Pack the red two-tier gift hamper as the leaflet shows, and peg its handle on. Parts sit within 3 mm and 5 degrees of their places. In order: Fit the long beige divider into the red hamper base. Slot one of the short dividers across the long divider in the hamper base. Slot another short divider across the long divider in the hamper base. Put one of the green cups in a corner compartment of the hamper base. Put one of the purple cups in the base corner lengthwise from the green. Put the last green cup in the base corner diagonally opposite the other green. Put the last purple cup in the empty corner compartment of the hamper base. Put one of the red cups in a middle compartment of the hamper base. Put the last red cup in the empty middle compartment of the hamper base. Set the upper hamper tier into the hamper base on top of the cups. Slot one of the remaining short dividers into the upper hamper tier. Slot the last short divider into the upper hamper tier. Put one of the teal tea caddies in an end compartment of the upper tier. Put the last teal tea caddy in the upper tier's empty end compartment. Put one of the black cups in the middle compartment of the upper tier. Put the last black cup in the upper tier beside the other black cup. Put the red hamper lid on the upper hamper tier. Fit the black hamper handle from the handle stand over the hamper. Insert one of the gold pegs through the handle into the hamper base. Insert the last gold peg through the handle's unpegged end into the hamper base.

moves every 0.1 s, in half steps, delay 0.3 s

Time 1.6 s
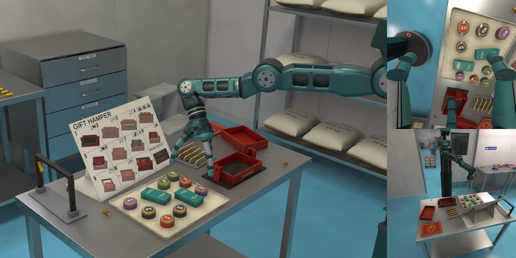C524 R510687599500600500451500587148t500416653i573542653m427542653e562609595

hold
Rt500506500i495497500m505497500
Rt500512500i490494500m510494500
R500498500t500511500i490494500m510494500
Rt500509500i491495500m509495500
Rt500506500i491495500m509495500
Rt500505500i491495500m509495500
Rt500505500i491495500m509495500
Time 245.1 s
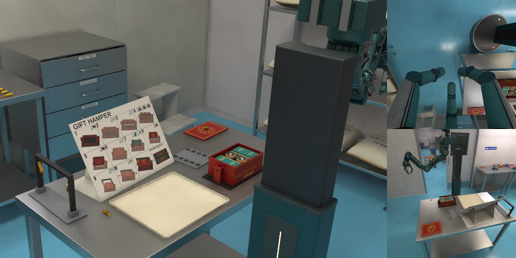C524 R697653702500600500403500476031t500476653i520512652m479512652e655641658

B535500501
R510506508 B545500501
B553500501
B560500501
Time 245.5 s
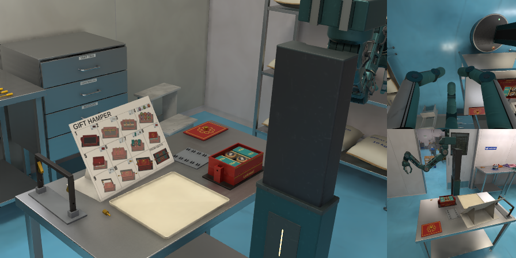C524 R699652704500600500403500476031t500476653i520512652m479512652e659641662

B563500501
B564500501
B563500501
B560500501
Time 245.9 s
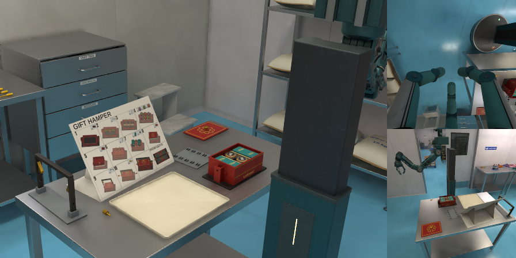C524 R716652723500600500403500476031t500476653i520512652m479512652e674641678

B555500501
B548500501
B539500500
B528500500
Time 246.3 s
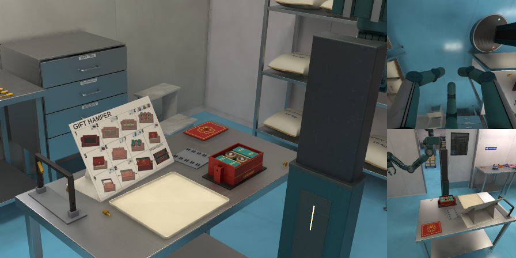C524 R733653741500600500403500476031t500476653i520512652m479512652e693641699

B516500500
R494496493502500499500 B506500501
B500500505
B499500512
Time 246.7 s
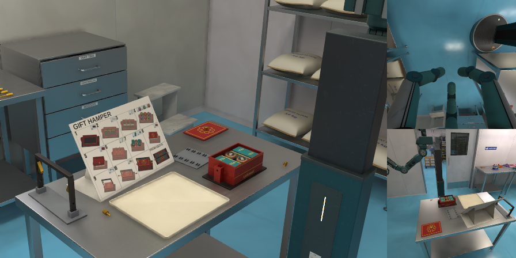C524 R747653758500600499403500476031t500476653i520512652m479512652e705641712

B500500521
R499502504 B500500529
B500500536
B500500543
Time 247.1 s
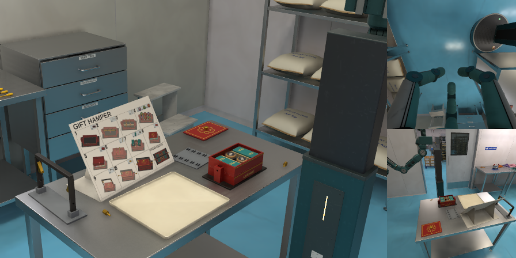C524 R745652759500600500403500474031t500476653i520512652m479512652e704641714

B500500549
B500500555
R498498499 B500500561
B500500566
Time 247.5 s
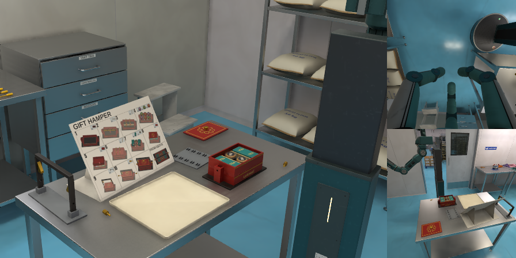C524 R732653769500600500407500464031t500476653i520512652m479512652e696641719

B500500570
R499500502 B500500574
B500500578
B500500580
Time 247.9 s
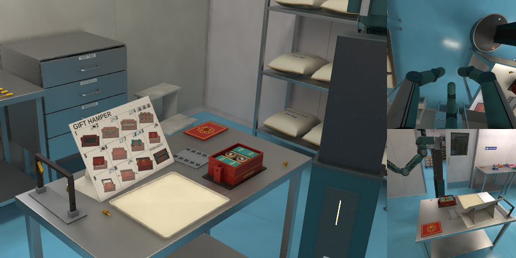C524 R707652780500600500415500447031t500476653i520512652m479512652e681641725

B500500581
B500500582
B500500583
B500500581
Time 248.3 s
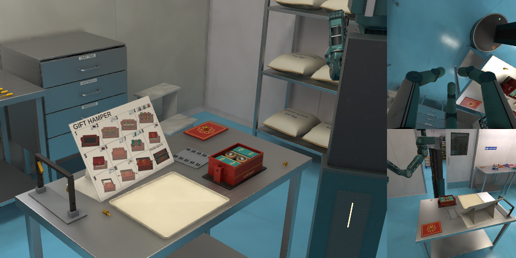C524 R672652788500600500430500429031t500476653i520512652m479512652e660641728

B500500580
B500500577
B500500575
B500500571
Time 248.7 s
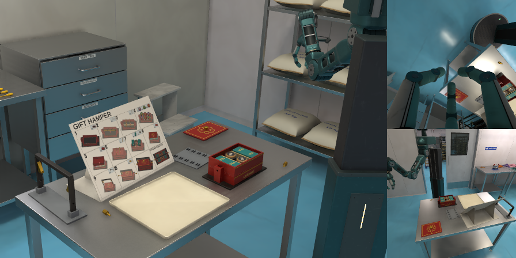C524 R634653788500600500450500413031t500476653i520512652m479512652e637641726

B500500567
B500500561
B500500555
R502500501 B500500549
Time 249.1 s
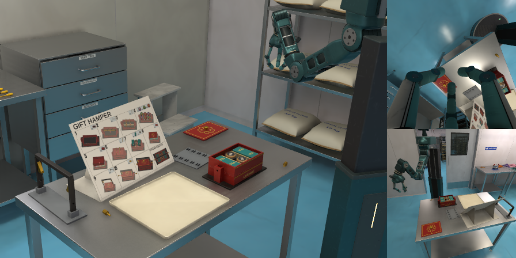C524 R601652778500600500471500404031t500476653i520512652m479512652e618641720

B500500543
B500500536
B500500528
B500500521
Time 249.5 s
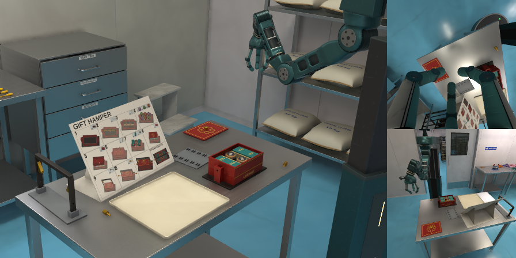C524 R577653767500600500488500401031t500476653i520512652m479512652e605641712

R502500501 B500500513
B500500506
R502500501
hold
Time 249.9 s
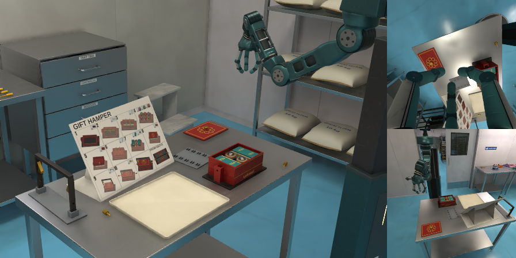C524 R566653759500600500497500400031t500476653i520512652m479512652e598641707

hold
hold
hold
R500502500
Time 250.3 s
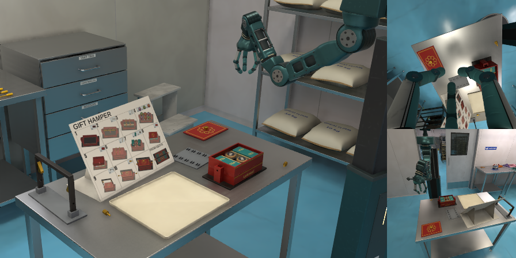C524 R565653758500600500498500400031t500476653i520512652m479512652e598641706

R500506500e500506500
R500514500e500516500
R500522500e500524500
R500530500e500530500
R500538500e500536500
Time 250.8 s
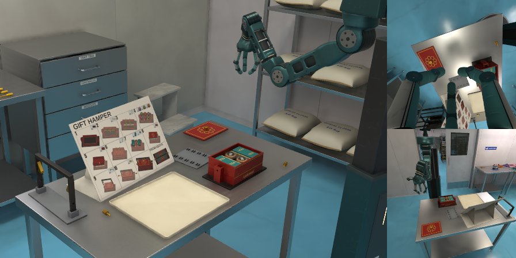C524 R565654758500600500498500400031t500476653i520512652m479512652e598641706

R500544500e502542499
R500550500e503546497
R500546500e501544498
R500542500e500542500
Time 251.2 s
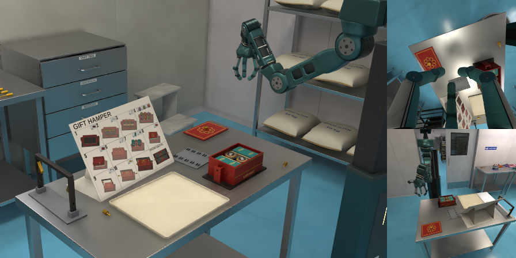C524 R565661758500600500498500400031t500476653i520512652m479512652e598648706

R500540500e500540500
R500540500e500540500
R500540500e500540500
R500538500e500540500
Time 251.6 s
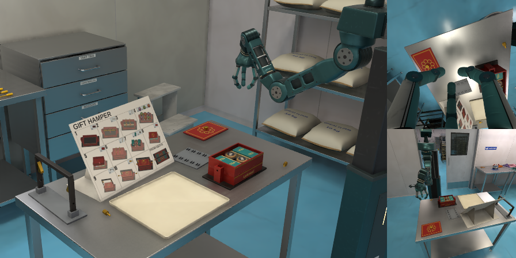C524 R565672758500600500498500400031t500476653i520512652m479512652e598658706

R500540500e500540500
R500538500e500540500
R502538499e500540500
R502540499e500540500
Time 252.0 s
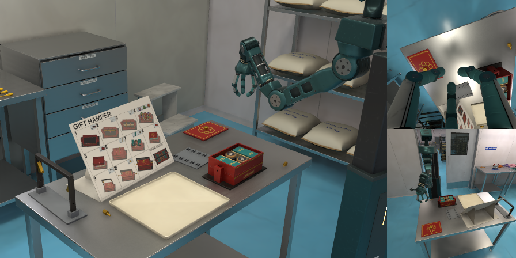C524 R565679758500600500498500400031t500476653i520512652m479512652e598667706

R500540500e500540500
R500538500e498538501
R500540500e500540500
R500540500e500540500
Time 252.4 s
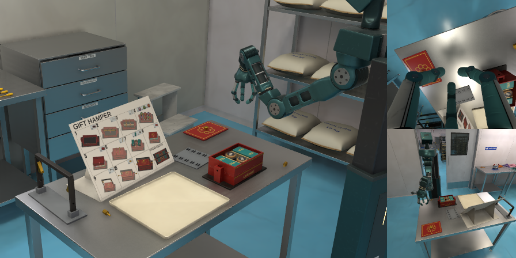C524 R565689758500600500498500400031t500476653i520512652m479512652e598676706

R500538500e500540500
R500540500e500540500
R500538500e500540500
R500538500e500540500
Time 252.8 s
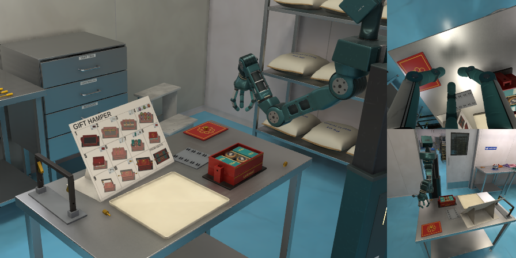C524 R565697758500600500498500400031t500476653i520512652m479512652e598684706

R500540500e500540500
R500540500e500540500
R500540500e500540500
R500540500e500540500
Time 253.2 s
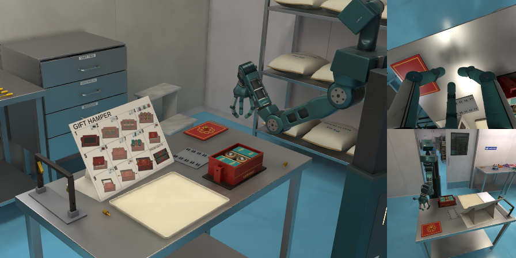C524 R565707758500600500498500400031t500476653i520512652m479512652e598693706

R500540500e500540500
R500538500e500540500
R500540500e500540500
R500538500e500540500
